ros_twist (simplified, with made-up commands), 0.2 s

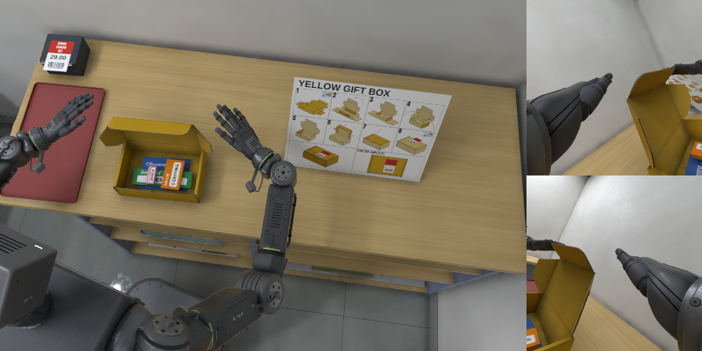R 587 -70 207, 7 81 -58, 46 49 74, 24, tips 47 87 63, 22 118 84, 3 129 85, -14 119 85, -33 103 71. L 475 273 206, 53 -62 -58, -66 13 -74, 25, tips 46 -87 62, 22 -120 81, 4 -129 86, -15 -122 82, -33 -103 72. Base. Camera 147 -372 1303, 33 14 -93, 40 -92 0

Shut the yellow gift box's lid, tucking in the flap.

right_twist: {linear: {x: 0.037, y: -0.009, z: 0.005}, angular: {x: -0.06, y: -0.64, z: 0.23}}
right_gripper: {position: 0.024}
right_thumb: {thumb_x: 0.000, thumb_y: 0.000, thumb_z: 0.000}
right_index: {index_x: 0.000, index_y: 0.000, index_z: 0.000}
right_middle: {middle_x: 0.000, middle_y: 0.000, middle_z: 0.000}
right_ring: {ring_x: 0.000, ring_y: 0.000, ring_z: 0.000}
right_little: {little_x: 0.000, little_y: 0.000, little_z: 0.000}
left_twist: {linear: {x: 0.028, y: 0.030, z: 0.000}, angular: {x: 0.42, y: -0.49, z: -0.22}}
left_gripper: {position: 0.024}
left_thumb: {thumb_x: 0.000, thumb_y: 0.000, thumb_z: 0.000}
left_index: {index_x: 0.000, index_y: 0.000, index_z: 0.000}
left_middle: {middle_x: 0.000, middle_y: 0.000, middle_z: 0.000}
left_ring: {ring_x: 0.000, ring_y: 0.000, ring_z: 0.000}
left_little: {little_x: 0.000, little_y: 0.000, little_z: 0.000}
cmd_vel: {linear: {x: 0.000, y: 0.000}, angular: {z: 0.00}}
